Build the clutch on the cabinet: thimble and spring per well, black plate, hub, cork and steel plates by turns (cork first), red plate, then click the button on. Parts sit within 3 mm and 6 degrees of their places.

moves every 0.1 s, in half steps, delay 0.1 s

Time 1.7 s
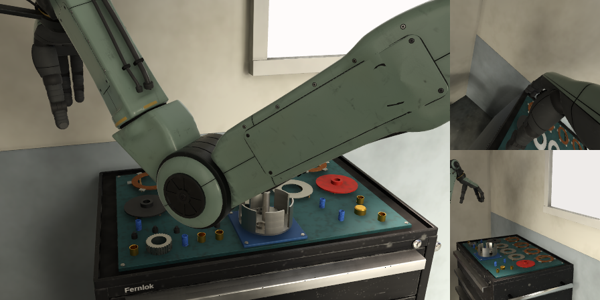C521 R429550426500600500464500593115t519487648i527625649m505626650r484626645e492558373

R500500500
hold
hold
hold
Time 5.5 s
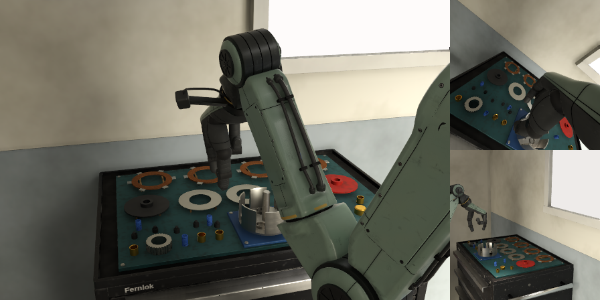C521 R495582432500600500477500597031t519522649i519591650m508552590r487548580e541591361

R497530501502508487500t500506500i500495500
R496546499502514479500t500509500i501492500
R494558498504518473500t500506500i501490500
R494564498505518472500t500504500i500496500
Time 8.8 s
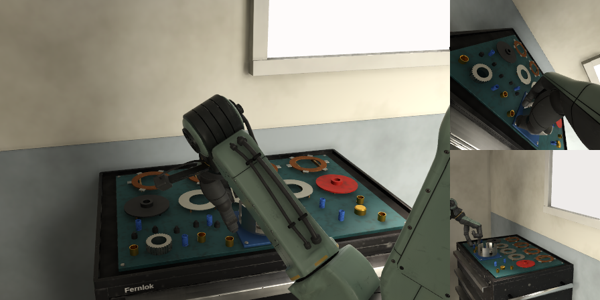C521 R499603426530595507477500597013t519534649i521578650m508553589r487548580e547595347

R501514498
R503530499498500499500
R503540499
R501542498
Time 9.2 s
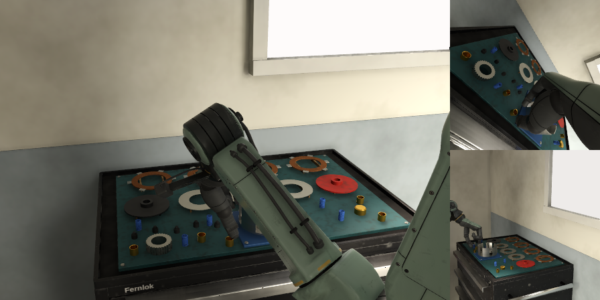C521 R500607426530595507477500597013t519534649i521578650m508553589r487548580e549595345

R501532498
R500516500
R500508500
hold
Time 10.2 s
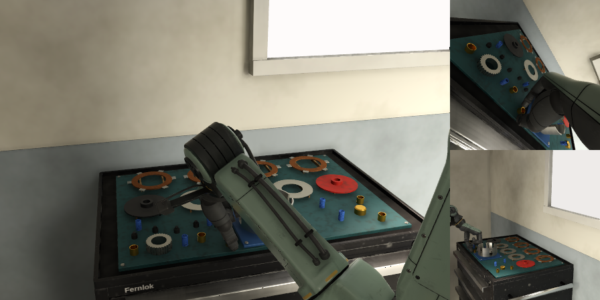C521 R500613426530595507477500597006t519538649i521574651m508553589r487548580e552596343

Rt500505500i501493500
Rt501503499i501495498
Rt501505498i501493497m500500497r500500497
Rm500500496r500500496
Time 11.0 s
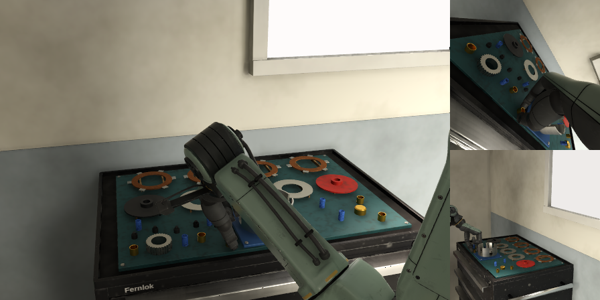C521 R500613425530595507477500597003t519540649i522571651m508553585r487549575e552596343

R500500500
R500490500t500505498i500495498
R500474500
R502446504499500502500i500496499
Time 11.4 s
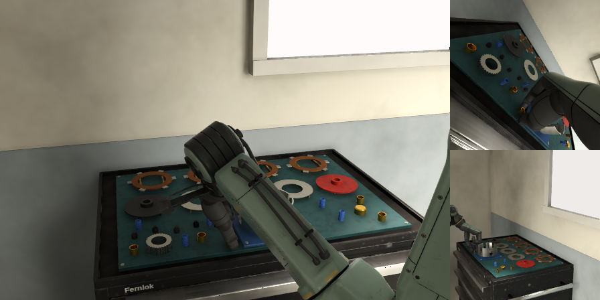C521 R500612425530595507477500597003t519540649i522570651m508553582r487549573e551596343

R505424511499504504500t501504499
R520428528500512510500
R536444546499520516500
R545456558496526519500
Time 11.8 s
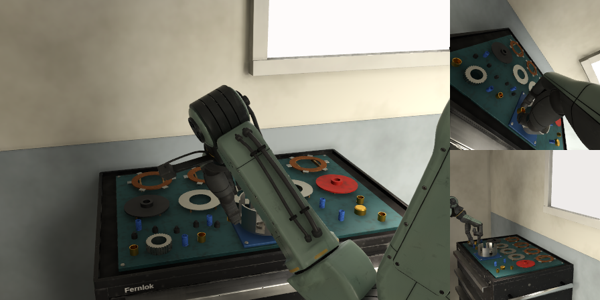C521 R502599428526596506481499598003t519540648i521571651m508553582r487549573e546594349

R546464560498526521500
R539480553499524519500
R531494540500520514500
R519510522500510507500
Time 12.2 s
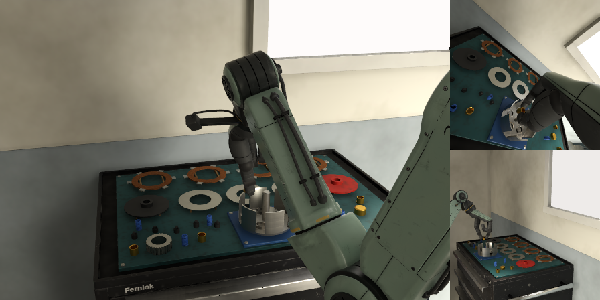C521 R511591440511599500500500600003t519540648i521571651m508553582r487549573e545592359

R506518509501504503500
R502516501
R500508500
hold
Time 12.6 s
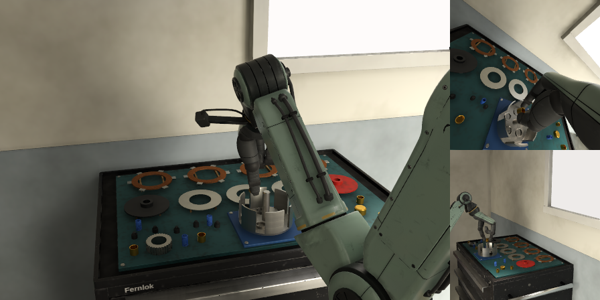C521 R513594444508600499505501600003t519540648i521571651m508553582r487549573e546592359

hold
hold
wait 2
R500514500
R498528499
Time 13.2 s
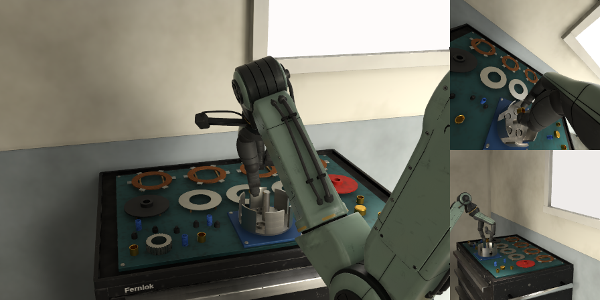C521 R513594444508600499505500600003t519540648i521571651m508553582r487549573e546592358

R499542497
R500548500
R500542500
R500528500
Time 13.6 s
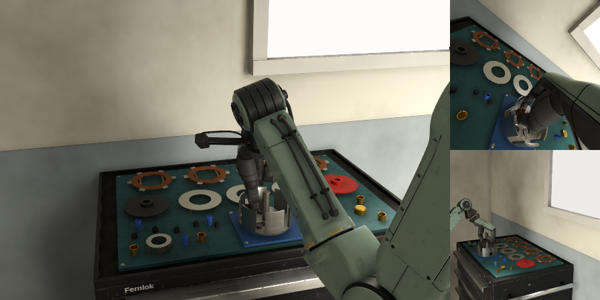C521 R513604443508600499505501600003t519540648i521571651m508553582r487549573e549594354

R501520498
R500512500t501503500i500497499
R500506500t500501500i500499500
Rt500499500i500501500
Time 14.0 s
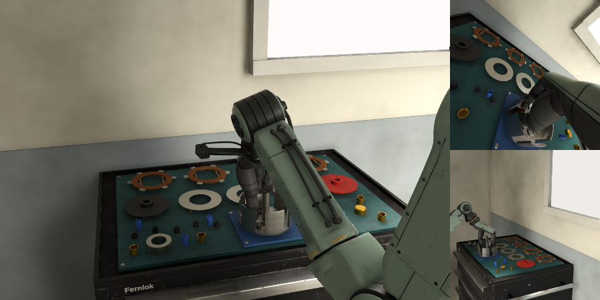C521 R513608443508600499505500600003t519539649i521571651m508553582r487549573e551594352

hold
Rt500499500i500501500
Rt500499500i500501500
Rt500497500i499503500
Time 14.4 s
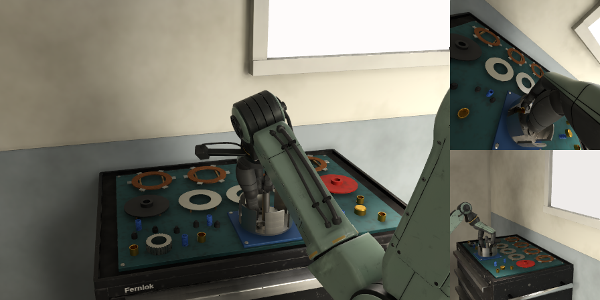C521 R513608443508600499505500600005t519538649i521572651m508553582r487550573e551595351

Rt500495500i499504500
Rt500494500
Ri500504500
Rt501494500i499505500m500500501
Rt502493500i499506500
Ri499508501
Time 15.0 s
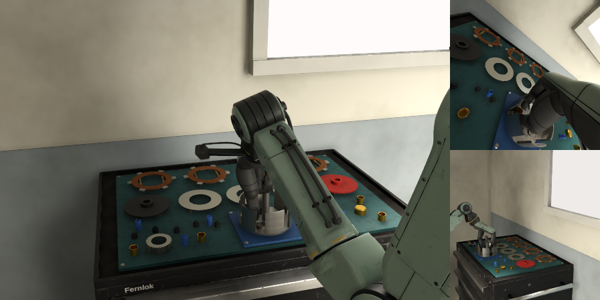C521 R513608443508600499505500600006t518537647i521571649m508553582r487550573e551595351

Rt502492501i498509501
Rt502491502i498510502
Rt503490502i498511502
Rt503490502i498512502
R500498500t504489502i498513502
R500482500500500500500
R497460498502498501500t505489502i498514502
R480444491501490498500t504491502
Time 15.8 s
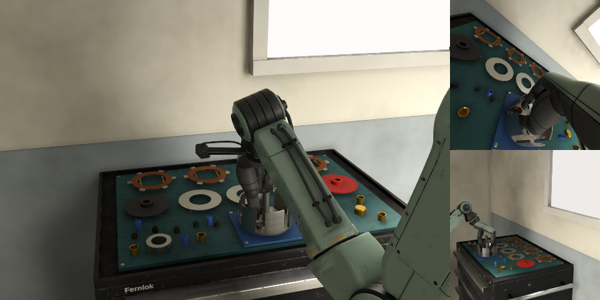C521 R513606443509600499504501600012t518533648i521576650m508553583r487550573e550594352

R462442481502478494500t500499500i499506500m500500502r500500502
R448466474502470494500i500496499m500499504r500499504
R442498468500466493500t501501500i501494499m500499504r500499505
R443516466501464491500t499504500i501493499m500499504r500499504
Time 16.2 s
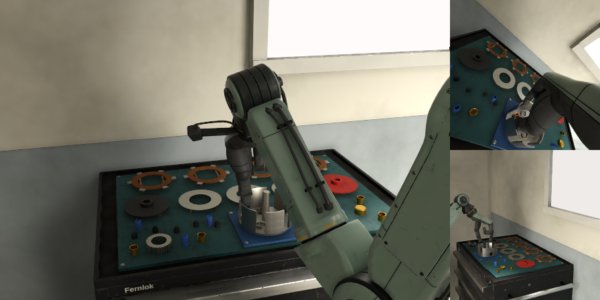C521 R506596440511599502489499599023t521528649i519586651m508553584r487549575e546593355

R442522468503462492500t499505500m500500503r500500503
R444522469502464494500t499504500
R447520471502466494500
R460516477501472496500m499501501
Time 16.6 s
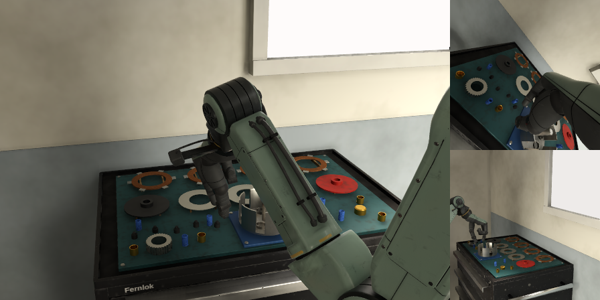C521 R494600433517598508462499593014t520532649i520579650m508552589r487548579e546594351

R477510484499482497500
R490504493500492500500
R497502498
hold
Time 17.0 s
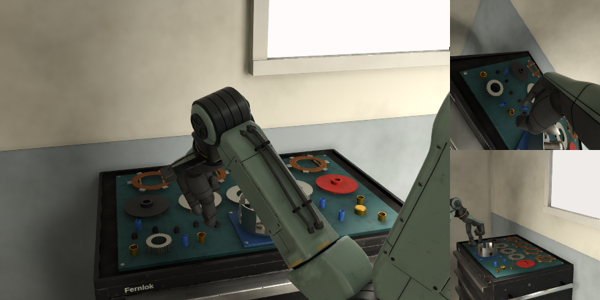C521 R488602429519598511449500586014t520533649i520579650m508552589r487549580e546594350

hold
hold
R500500500
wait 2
R497514501
R496530499
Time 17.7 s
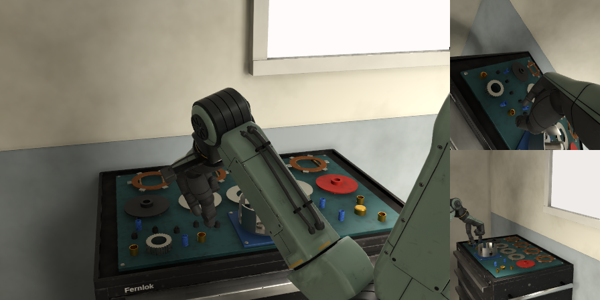C521 R487603429518598511449500586014t520533649i520579650m508553589r487549580e546594349

R497540498
R498542496
R499532497
R500518500
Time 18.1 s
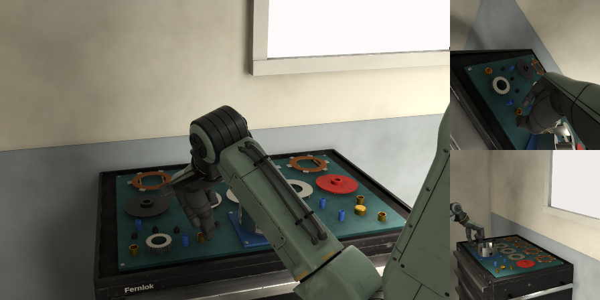C521 R487611429518598511449500586014t520533649i520579650m508553589r487549580e549595347

hold
R500502500
Rt499502500i500497500
Rt500506500i501494500
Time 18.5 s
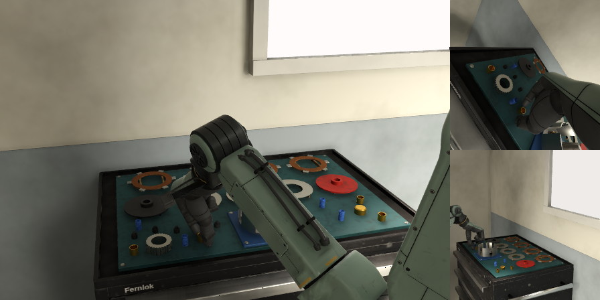C521 R486613429518598511449500586014t520533649i520579650m508553589r487549580e550595346

hold
Rt500505500i501494500
Rt499505500i500494500
Rt499505500i500494500
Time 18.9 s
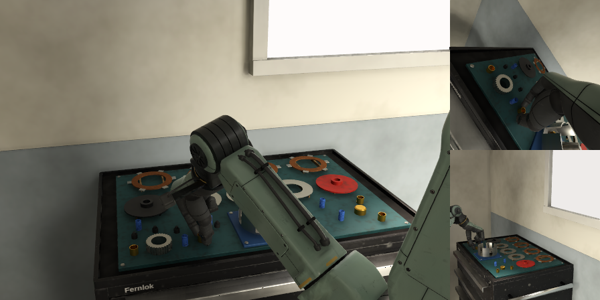C521 R487613429518598511449500586005t520539649i521573650m507553589r487549580e550595346

Rt500502499i500498499
Rt501505498i501495498m500500498r500500498
Ri501494498m501500496r500500496
Rt501507498
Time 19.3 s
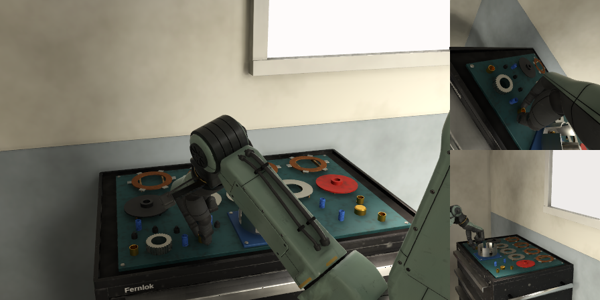C521 R487613429518598511449500586003t519540649i521571650m507553589r487549579e550595346

Rm500500496r500500496
Rt501506499i501494498m500500496r500500497
hold
R500498500m500500496r500501498
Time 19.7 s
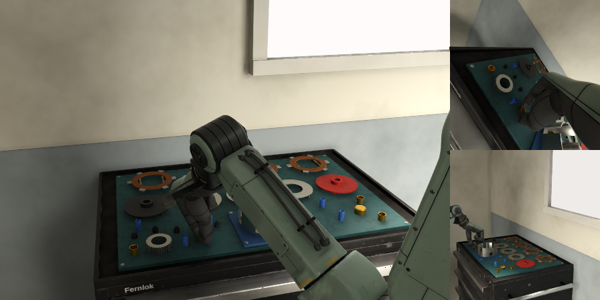C521 R487613429518598511449500586002t519541649i521571651m508553584r487549574e550595346

R500486500
R502470501
R507442505
R518422510
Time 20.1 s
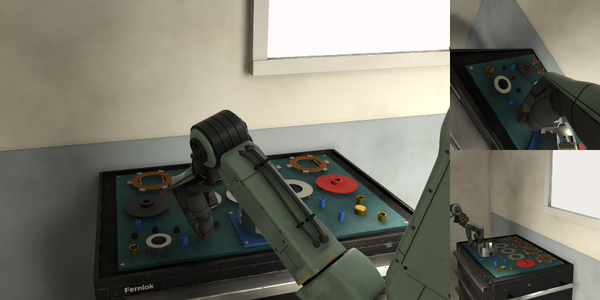C521 R487610429518598511449500586003t519540649i522571650m508553580r487550572e549595347

R546430522
R574448534
R591460540
R596464544
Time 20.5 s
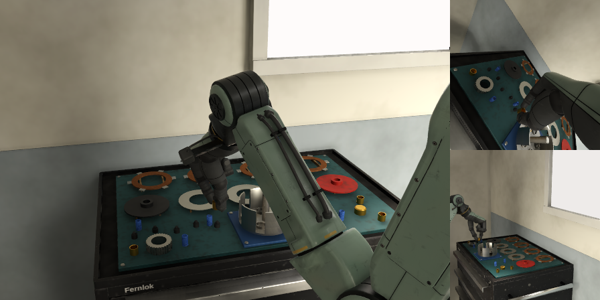C521 R496595433518598511449500586003t520540649i522571650m508553580r487550572e547594353

R594466543
R589472539
R576496535
R559518528
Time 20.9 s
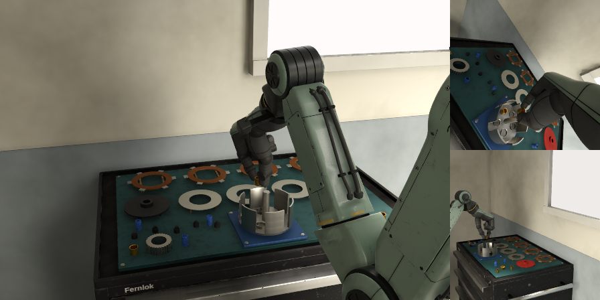C521 R517588443517598511449500586003t520540649i522571650m508553580r487550572e551593359

R533528515
R511528505
R500520500
R498508499
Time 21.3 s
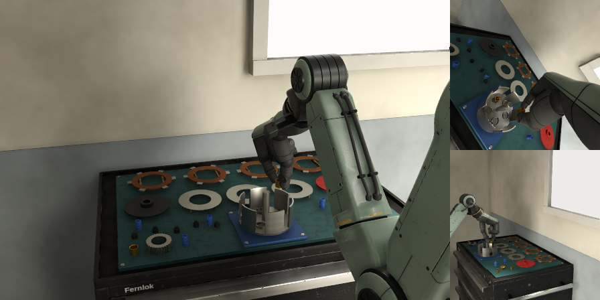C521 R525593446518598510449500586003t520540649i522571650m508553580r487550572e554594357

hold
hold
R500502500
hold
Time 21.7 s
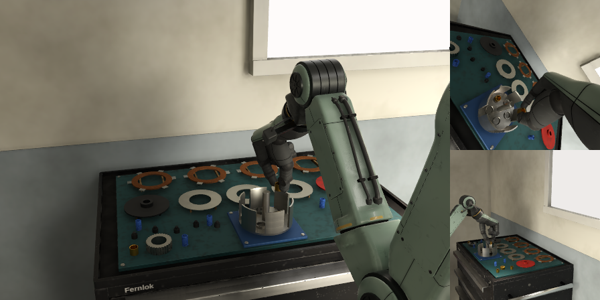C521 R525594446518598511449500586003t520540649i522571650m508553580r487550572e555594356

hold
hold
R500512500
R500528500
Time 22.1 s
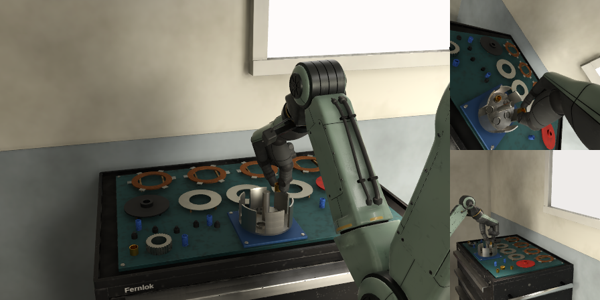C521 R525595446518598511449500586003t520540649i522571650m508553580r487550572e555594355

R501544498
R501552498
R500544500
R500528500
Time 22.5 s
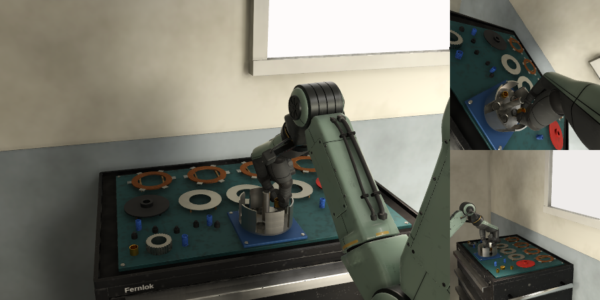C521 R525605446518598510449500586003t520540649i522571650m508553580r487550572e556595350

R500518500
R500514500t501505499i501496499r500500499
Rt500502500i500499500
Rt500499500i500501500r500500501
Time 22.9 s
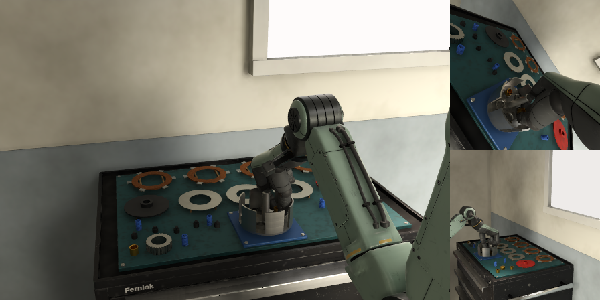C521 R525608446518598511449500586003t520540649i522571650m508553580r487550572e557596347

Rr500500501
Rt500499500
Rt500499500i500501500
Rt500497500i499503500
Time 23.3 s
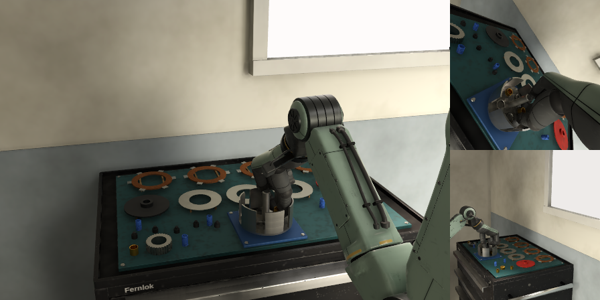C521 R525608446518598511449500586005t519539649i522572650m508553580r487550572e557596347

Rt500496500i499505500m500500502r500499502
Rm500498504r500499504
Rm500498505r500499505
Rm500498505r500500505
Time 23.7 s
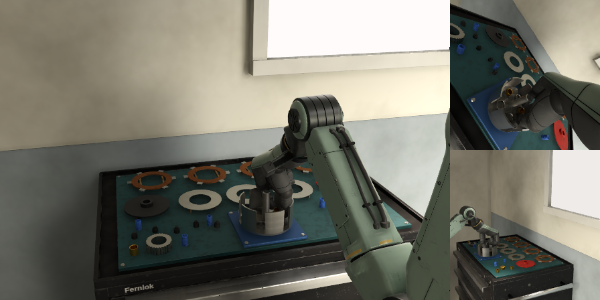C521 R525608446518598511449500586009t520536649i521577650m508552583r487549575e557596347

Rt500499500m500500503r500500503
Rm500500503r500500502
Rt500499499m500501502
Rm500501502
Rt499498500i500499500
Rm500501501
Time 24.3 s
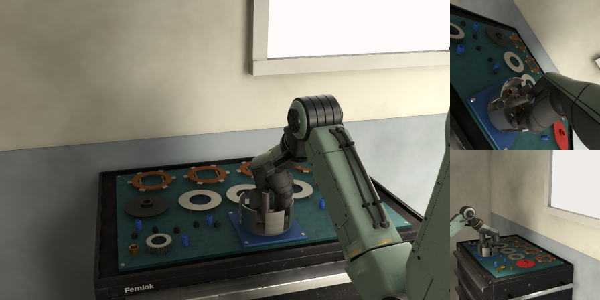C521 R525608446518598511449500586008t520537648i521577650m508552589r487548580e557596347

R501498498t499497501
R501482498t499497500
R503462499
R509438504
R522430510498500503500t500498500i500502499
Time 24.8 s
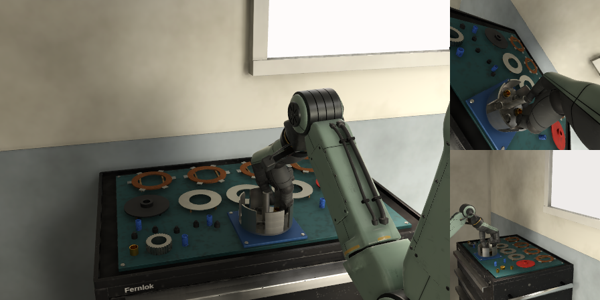C521 R525604446518598511449500586011t519535648i521577650m508552589r487548580e557595349

R550454522493500510500i500502500
R577486533490500515500
R591506538489502517500t500500501
R595514538490502518500
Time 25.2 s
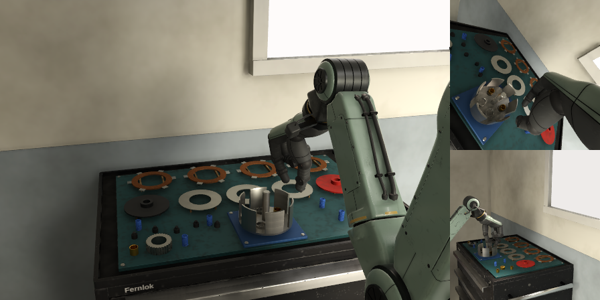C521 R535595450512599507449500586013t519533648i521578650m508552589r487548580e558594359

R595518538490502518500t500501500
R594520540492502516500
R596520541492502516500
R597520539489502517500
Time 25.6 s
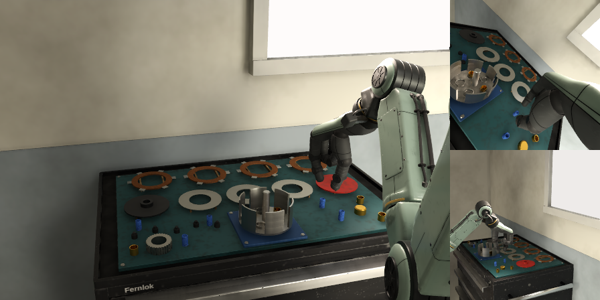C521 R556599459498600499450500587013t519534649i521579650m508552589r487548580e566591366

R592518536490502515500
R580516532493502514500
R557512522495502511500
R534506514497502505500
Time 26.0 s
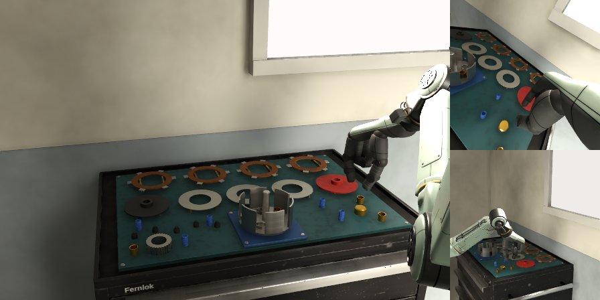C521 R575603467485598491451500587013t519534649i521579650m508552589r487548580e577587376

R515502506
R503502502500500500500
hold
hold
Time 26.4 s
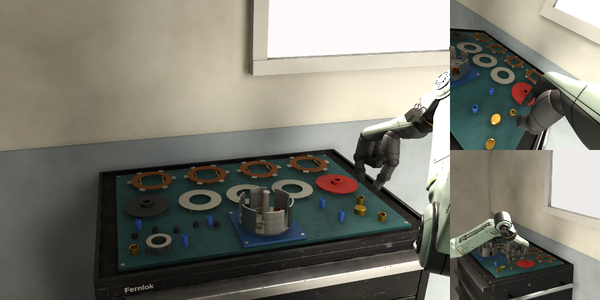C521 R580604468482598490452500588013t519534649i521579650m508552589r487548580e580585378

R500498500
hold
R500500500
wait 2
R491510496
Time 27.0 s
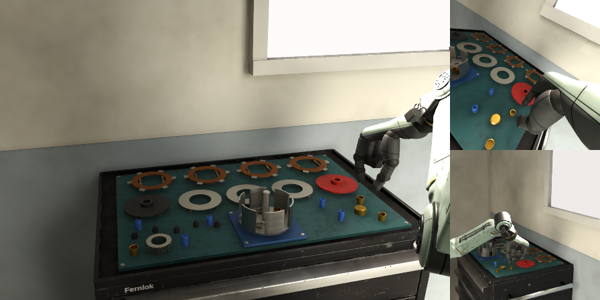C521 R580604468482598490452500588013t519534649i521579650m508552589r487548580e580585378

R481524489
R481536489
R486538493
R493530495
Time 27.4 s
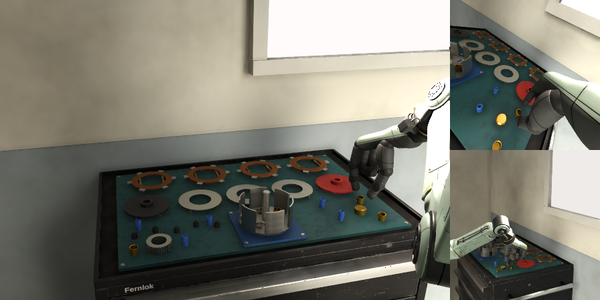C521 R577609467482598490452500587013t519534649i521579650m508552589r487548580e578587375

R498520499
hold
hold
Rt500501500i500497500
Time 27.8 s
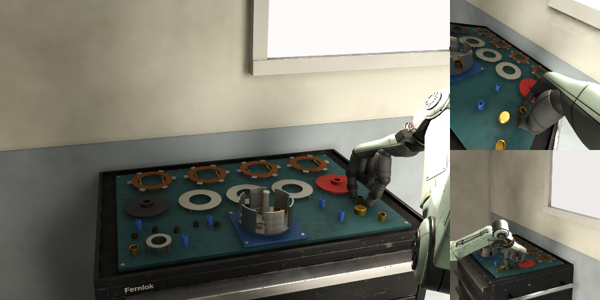C521 R576613467482598490452500588013t519534649i521579650m508552589r487548580e576588373

Rt500504500i500494500
Ri500494500
Rt500504500i501493500
Rt500504500i501493500
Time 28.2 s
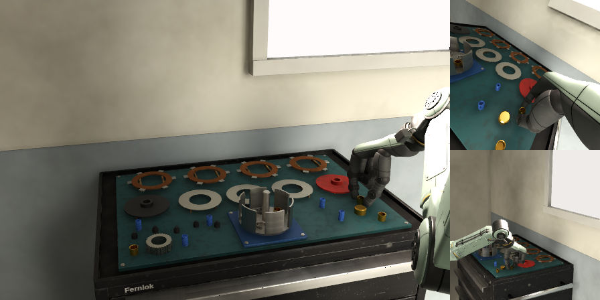C521 R576613466482598490452500588006t520537649i521573651m508552589r487548580e576588373

Rt500504500i501493500
Rt500502500i500496499
Rt501505498i501494497m500500497r500500497
Rm500499496r500500496
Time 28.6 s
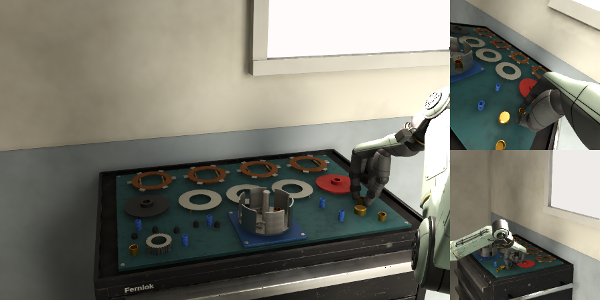C521 R576613466482598490452500588004t520538649i521569651m508552589r487548580e576588373

Rt500509498i501492498
Rt500508499i501493499m500500496r500500497
Rm500500496r500500497
hold
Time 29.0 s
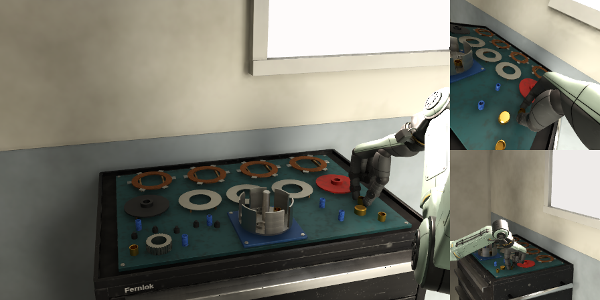C521 R576613466482598490452500588003t520539649i521569651m508552584r487549575e576588373

R500498500i501492498m500501497r500501497
R500490500
R497478498
R476472486503500499500
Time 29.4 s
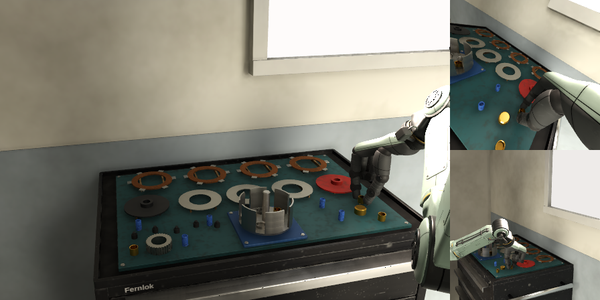C521 R576611466482598490452500588003t520539649i521569651m508553581r487549572e577588373

R453470473503500502500
R431468460505500503500
R421464453505502503500
R416466450505502503500
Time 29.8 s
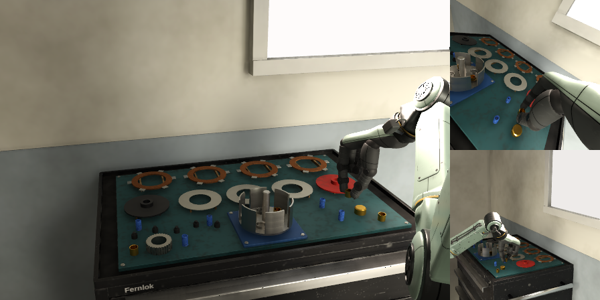C521 R564604460481598493452496588003t520539649i521569651m508553580r487550571e573590368

R415466451504500505500
R415466451504500505500
R415466451505502506500
R415466451505502506500
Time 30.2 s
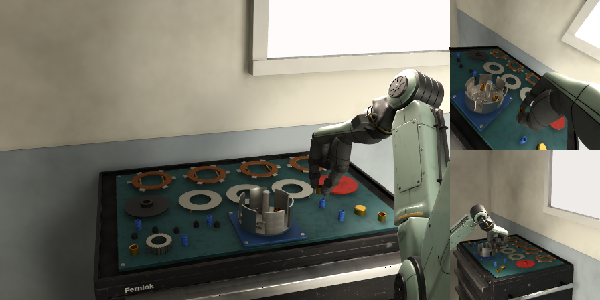C521 R546597449478598498454492588003t520539649i521569651m508553580r487550571e566594358

R416468453504500505500
R427480458504500505500
R445494467
R469510481501500503500
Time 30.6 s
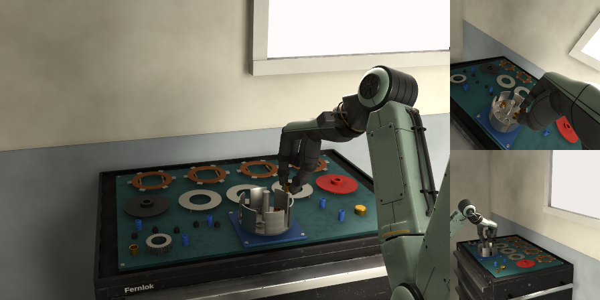C521 R528591439476597502455487588003t520539649i521569651m508553580r487550571e562595349

R487520494
R498518499
R500508500
hold
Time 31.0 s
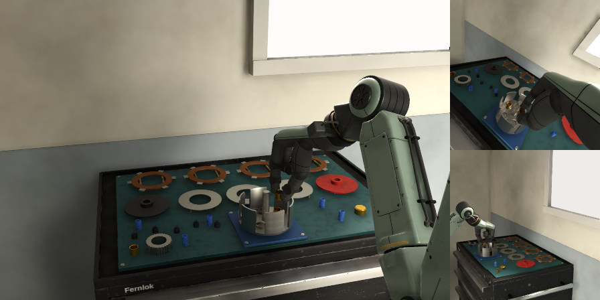C521 R526594438475597502455487588003t520539649i521569651m508553580r487550571e561596345

hold
hold
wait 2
R500514500
R500530500502500501500
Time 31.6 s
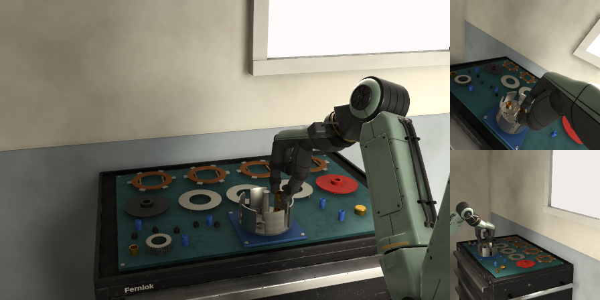C521 R525595438475597502455487588003t520539649i521569651m508553580r487550571e561596344

R500544500
R500550500
R500542500
R498532499
